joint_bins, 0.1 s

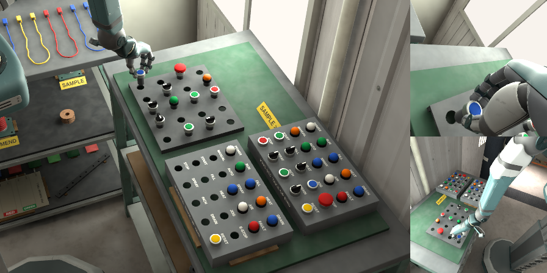R joints -18 70 104 -31 0, 553 177 99, 0 0 -100, 95 31 0, 22, tips 16 28 124, 21 65 125, 4 66 125. Torso joints 939. Camera -113 -1072 1276, 41 56 -72, 82 -58 2

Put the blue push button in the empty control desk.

135 123 137 124 128 18 128 128 128 128 128 128 128 128 128 128
